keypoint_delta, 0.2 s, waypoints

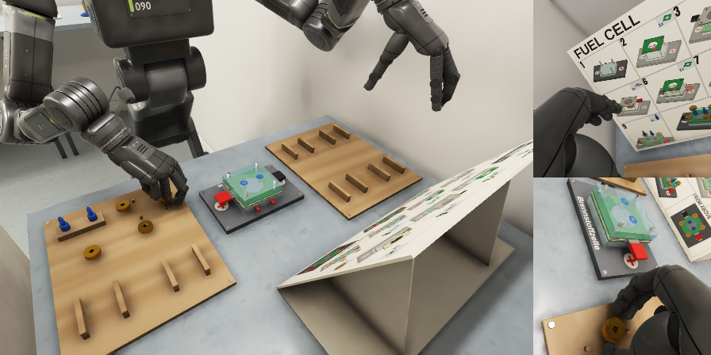R -197 425 449, 1 100 0, 98 0 -20, 35, tips 15 22 124, 24 72 125, 6 72 125, -10 40 66, -21 39 60. L 241 211 489, 0 100 0, -80 0 59, 96, tips 15 12 123, 21 -106 124, 4 -106 125, -13 -107 122, -28 -105 102. Base. Camera 446, 2 64 77, 100 -3 0

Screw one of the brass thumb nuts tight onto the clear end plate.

R500504500495500501504500499t500500500i500500500m500500500r500500500l500500500 L500500500t500500500i500500500r500501500l500500500 B500500500
